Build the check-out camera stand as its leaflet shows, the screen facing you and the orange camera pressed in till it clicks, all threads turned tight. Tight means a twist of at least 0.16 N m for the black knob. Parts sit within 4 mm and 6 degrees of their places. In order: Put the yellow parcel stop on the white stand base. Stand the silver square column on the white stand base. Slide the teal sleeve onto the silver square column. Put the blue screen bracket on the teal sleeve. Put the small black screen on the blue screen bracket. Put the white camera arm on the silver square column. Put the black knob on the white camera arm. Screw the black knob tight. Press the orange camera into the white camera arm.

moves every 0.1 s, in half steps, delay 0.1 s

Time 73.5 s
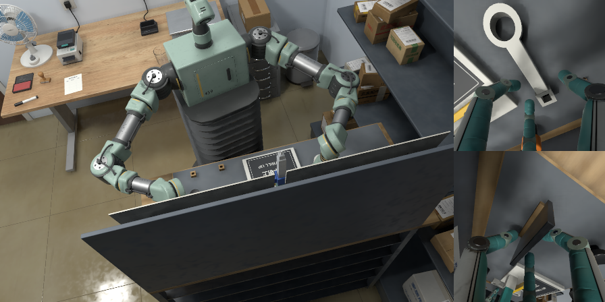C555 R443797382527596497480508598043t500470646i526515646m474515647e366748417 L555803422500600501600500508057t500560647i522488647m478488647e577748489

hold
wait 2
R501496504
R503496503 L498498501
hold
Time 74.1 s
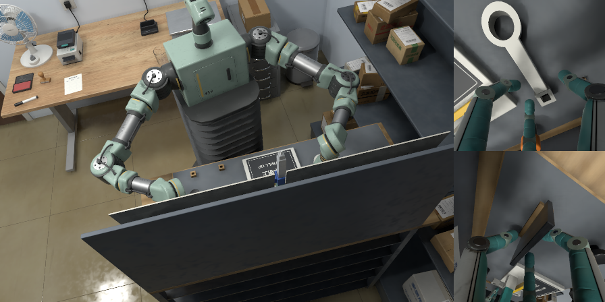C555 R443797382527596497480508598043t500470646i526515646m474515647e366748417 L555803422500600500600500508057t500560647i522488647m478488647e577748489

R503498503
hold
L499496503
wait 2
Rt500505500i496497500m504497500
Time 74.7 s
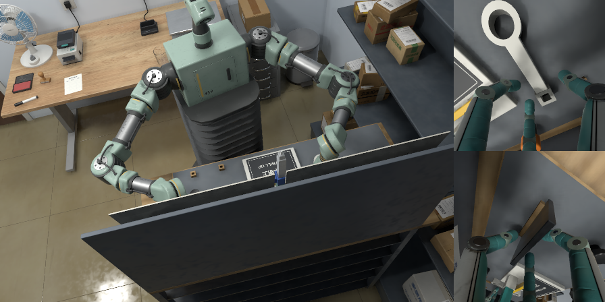C555 R444797382527596497480509598043t500470646i526515646m474515647e366748417 L554803421500600500600500508057t500560647i522488647m478488647e577748489

hold
Rt500505500i496498500m504497500
Rt500505500i496498500m504498500
Rt500505500i496498500m504498500
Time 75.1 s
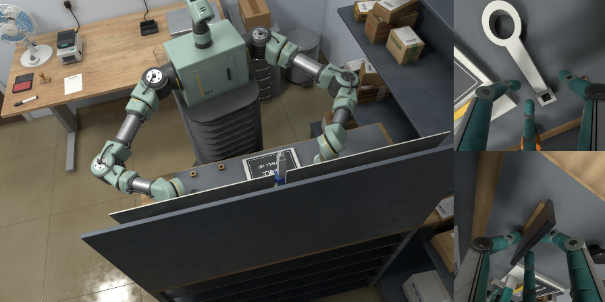C555 R444797382527596497480508598033t500476646i522513647m478512647e366748417 L554803421500600500600500508057t500560647i522488647m478488647e577748489

Rt500505500i496498500m504498500
Rt500505500i496498500m504498500
Rt500505500i496497500m504498500
Rt500505500i496497500m504497500
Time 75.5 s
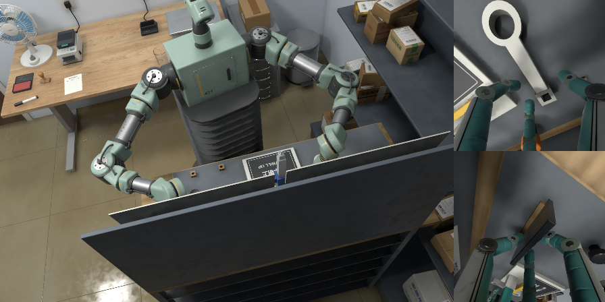C555 R444797382527596497480508598021t500483646i517510647m483510647e366748417 L554803421500600500600500508057t500560647i522488647m478488647e577748489

Rt500505500i496497500m504497500
Rt500500499i495497500m505497500
Rt500499500i495497500m501500500
Ri494496499
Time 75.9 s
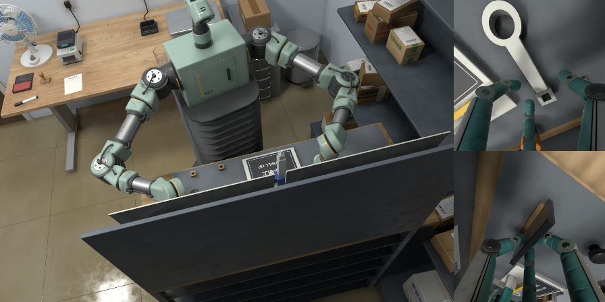C555 R444797382527596497480508598015t500483647i513508648m487508647e366748417 L554803421500600500600500508057t500560647i522488647m478488647e577748489

Ri494496499
Ri494496499
Ri494496499
Rt500502499m501499500
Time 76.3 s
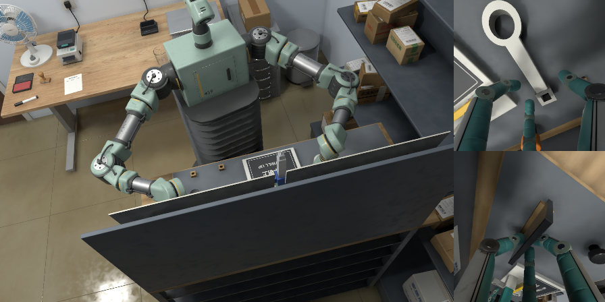C555 R444797382527596497480508598013t500482647i509506648m486508647e366748417 L554803421500600500600500508057t500560647i522488647m478488647e577748489

Rt500513494i486490490m514491492
Rt500524487i474484478m527484481
Rt500530481i468479467m532482472
Ri471480470m528483474
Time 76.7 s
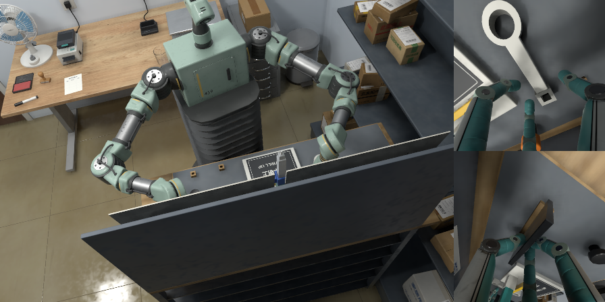C555 R444797382527596497480508598004t500485646i503506646m493506644e366748417 L554803421500600500600500508057t500560647i522488647m478488647e577748489

Rm528482474
Ri471479470
hold
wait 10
R499480503
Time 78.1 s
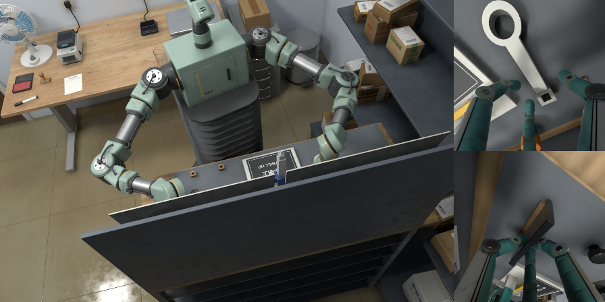C555 R444797382527596498480508598004t500486646i503506645m493506644e366748417 L554803421500600500600500508057t500560647i522488647m478488647e577748489

R501462502
R502446506
R510438511
R529434528
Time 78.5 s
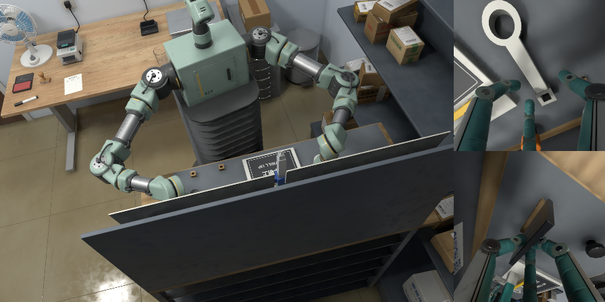C555 R444792382527596497480508598004t500486646i503506645m493506644e366746417 L554803421500600500600500508057t500560647i522488647m478488647e577748489

R554430545
R585418551
R608404549
R623394544
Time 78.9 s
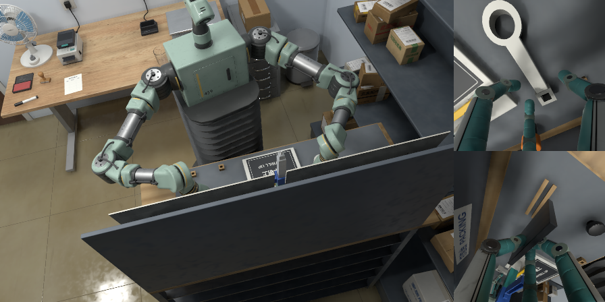C555 R453781388527596497480509598004t500486646i503506645m493506644e371741414 L554803421500600500600500508057t500560647i522488647m478488647e577748489

R629392542
R629394548501500497500
R626400558
R613418575501498497500
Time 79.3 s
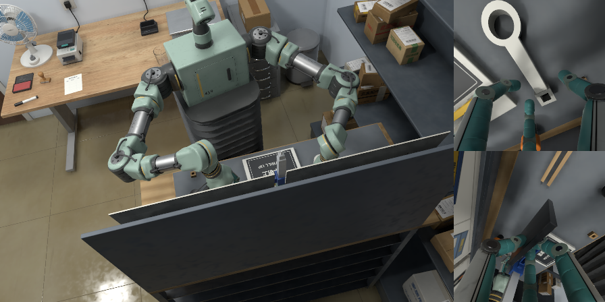C555 R476762396528596498480508598004t500486646i503506645m493506644e394729408 L554803421500600500600500508057t500560647i522488647m478488647e577748489

R595442585501498497500
R566478574
R539504552
R516514528
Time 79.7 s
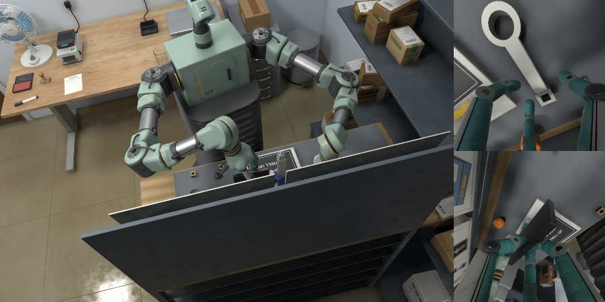C555 R490757407528596498480508598004t500486646i503506645m493506644e407725408 L555803422500600500600500508057t500560647i522488647m478488647e577748489

hold
hold
hold
R499498503
hold
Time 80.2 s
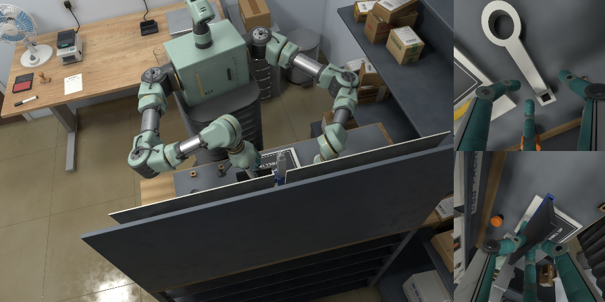C555 R490758409529596498480508598004t500486646i503506645m493506644e408726408 L554803421500600500600500508057t500560647i522488647m478488647e577748489

hold
hold
R496498501
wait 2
R496500501501496502500
R496504501502492506500
R496506501505488507500
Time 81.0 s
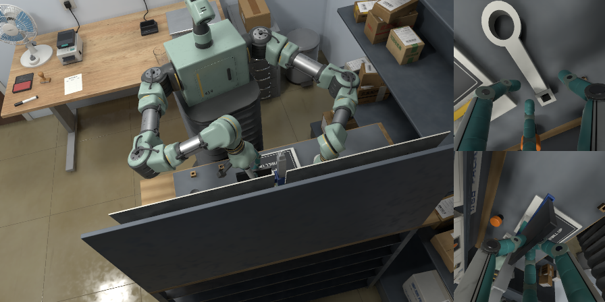C555 R490759409528596499479507597004t500486646i503506645m493506644e408727408 L554803422500600500600500508057t500560647i522488647m478488647e577748489

R499508503503490509500
R501508504501494510500
R504508505499498509500
R504506505
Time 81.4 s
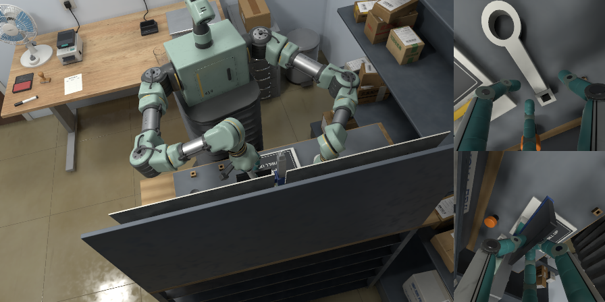C555 R490761409523597502473504596004t500486646i503506645m493506644e410725408 L555803421500600500600500508057t500560647i522488647m478488647e577748489

R503506503
R503504503
R499506503501500496500
R494508502501500491500
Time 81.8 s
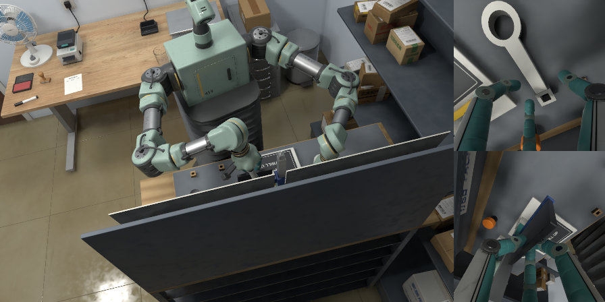C555 R491762409522598501473505596004t500486646i503506645m493506644e411726408 L555803422500600500600500508057t500560647i522488647m478488647e577748489

R489510500502500489500
R487510500502500489500
R489510500501500491500
R492508503502500493500
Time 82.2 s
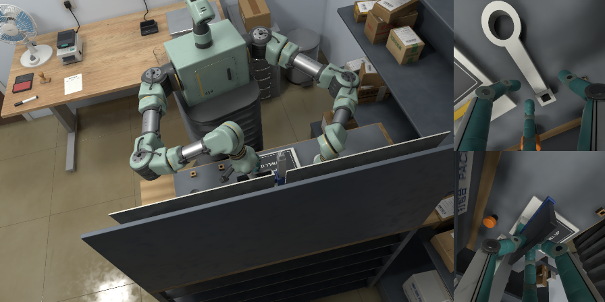C555 R490764409528596503474505596004t500486646i503506645m493506644e407730407 L554803421500600500600500508057t500560647i522488647m478488647e577748489

R496504501
hold
hold
Rt500520489i478484481m521487484 L497516503t500492500i495502500m505502500
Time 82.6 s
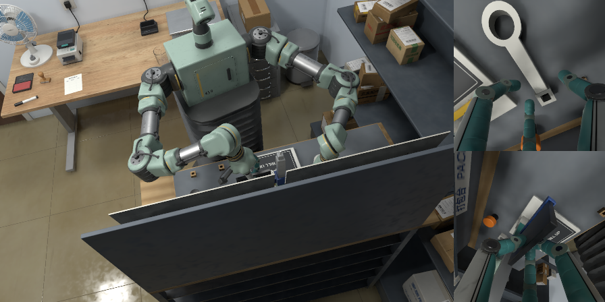C555 R490765409529596503474505596004t500486646i503506645m493506644e406732407 L554803422500600500600500508057t500560647i522488647m478488647e577748489

Rt500506497i493495495m507496496 L495532504
R497496503t500499500i501500500m499500500 L495544504t500493500i495502500m505502500
R496494501t500498500i502501500m498501500 L496542501t500495500i495503500m505503500
R496492501t500497500i503501500m497501500 L498528501t500495500i496503500m505503500
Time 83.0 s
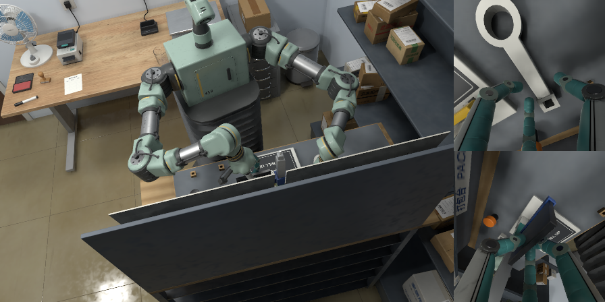C555 R489765409529596503474505596008t500484646i505507646m491507645e406731407 L554809422500600500600500508043t500551647i516490647m484490647e576751489

R494488502t500496500i504502500m497502500e502502499 Lt500495500i496503500m505503500
R488474502498498501500t500486500i519508500m488506501 Lt500495500i495503500m505503500e494506496
R477460500498496501500t500480500i525511500m480510502 Lt500495500i495503500m505503500
R444446496494486502500t500485500m482509502 L497498503t500495500i495503500m505503500
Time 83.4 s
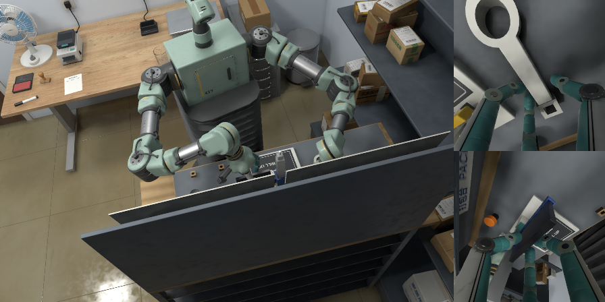C555 R488762409529596503473505596035t500470647i519514646m481512646e405730407 L554811422500600500600500508031t500545647i511494647m490494647e576752489

R409440494491472505500m488506501 Lt500495500i495503500m505503500
R376466490486454509500i505502500m494503500 Lt500495500i495503500m505503500
R358504493483438512500i502500501 Lt500495500i495503500
R361556502482428515500 Lt500495500i496502499
